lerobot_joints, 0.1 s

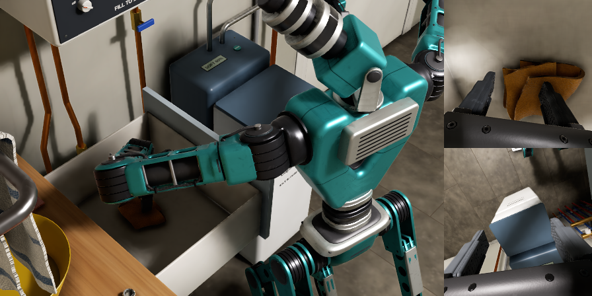R joints 103 52 -84 117 -75 101 -113, 380 -195 1018, 0 0 -100, 0 100 0, 94. L joints 64 59 -102 92 67 -50 126, 439 334 670, 16 -2 -99, -98 12 -16, 67. Torso joints 151. Camera -669 788 2041, 59 -38 -71, -54 -84 0
{"right_j1.pos": 103.0, "right_j2.pos": 51.7, "right_j3.pos": -84.0, "right_j4.pos": 116.6, "right_j5.pos": -75.3, "right_j6.pos": 100.7, "right_j7.pos": -113.3, "right_grip.pos": 100, "left_j1.pos": 64.4, "left_j2.pos": 59.0, "left_j3.pos": -102.0, "left_j4.pos": 91.6, "left_j5.pos": 67.1, "left_j6.pos": -49.6, "left_j7.pos": 126.0, "left_grip.pos": 71, "t1.pos": 151.1}

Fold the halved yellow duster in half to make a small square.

{"right_j1.pos": 103.0, "right_j2.pos": 51.7, "right_j3.pos": -84.0, "right_j4.pos": 116.6, "right_j5.pos": -75.3, "right_j6.pos": 100.7, "right_j7.pos": -113.3, "right_grip.pos": 100, "left_j1.pos": 65.1, "left_j2.pos": 58.3, "left_j3.pos": -101.9, "left_j4.pos": 91.0, "left_j5.pos": 68.1, "left_j6.pos": -51.2, "left_j7.pos": 125.4, "left_grip.pos": 71, "t1.pos": 151.1}
